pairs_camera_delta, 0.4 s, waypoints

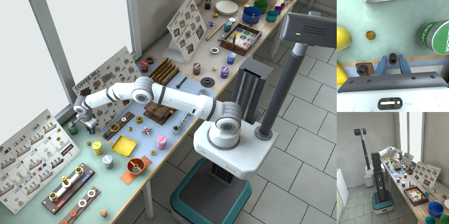R -432 103 1686, 0 62 79, -81 -47 36, 31. Base. Camera 1410, 0 -62 -78

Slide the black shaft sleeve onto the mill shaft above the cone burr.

rotation rx=+0.0 ry=+0.3 rz=+0.4 grip=-10 | base forward=+0 left=+0 turn_left=+0.0
